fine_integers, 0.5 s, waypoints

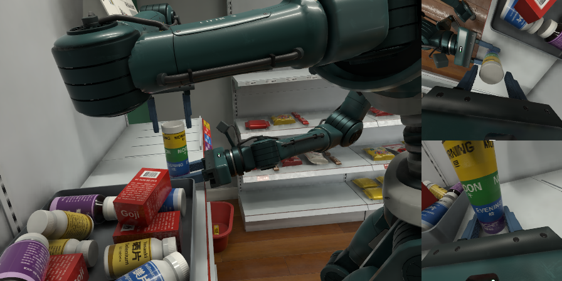R 425 220 898, 76 63 -17, 64 -77 0, 48. L 422 216 1024, 0 -1 -100, 68 73 -1, 59. Base. Camera -26 646 1202, 59 -73 -34, -80 -60 -8
42500,22032,89813,-19870,-7142,-16794,4811,42181,21636,102355,-11536,-29214,127,5947,0,0,0

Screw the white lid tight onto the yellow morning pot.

42540,21984,89807,-19901,-7114,-16756,3845,42165,21622,102563,-10064,-29767,96,6188,-2,-13,3
